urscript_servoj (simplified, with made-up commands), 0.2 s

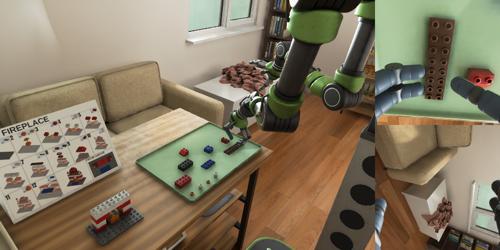R joints 25 -5 115 0 -89 -13, 538 -411 269, 83 -23 -50, 51 -4 86, 126, tips 0 -75 146, 12 74 147, -12 74 147. L joints -50 11 66 -37 -56 -113, 431 -114 42, 0 1 -100, 100 1 0, 29, tips 0 23 129, 12 -22 130, -12 -23 131. Torso joints 747. Base. Camera -146 858 751, 58 -64 -50, -72 -69 4
right: servoj([0.4326, -0.0955, 2.0129, -0.0014, -1.5611, -0.2270])
right: rq_move(0)
right: set_thumb([0.000, -0.075, 0.146])
right: set_index([0.012, 0.074, 0.147])
right: set_middle([-0.012, 0.074, 0.147])
left: servoj([-0.8785, 0.2005, 1.1468, -0.6525, -0.9772, -1.9795])
left: rq_move(197)
left: set_thumb([0.000, 0.023, 0.129])
left: set_index([0.012, -0.022, 0.130])
left: set_middle([-0.012, -0.023, 0.131])
set_torso([0.747])
set_base([0.000, 0.000, 0.0000])

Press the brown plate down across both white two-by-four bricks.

left: servoj([-0.8763, 0.1985, 1.1495, -0.6514, -0.9768, -1.9818])
left: set_thumb([0.000, 0.023, 0.130])
left: set_index([0.012, -0.022, 0.131])
set_base([0.000, 0.000, -0.0001])
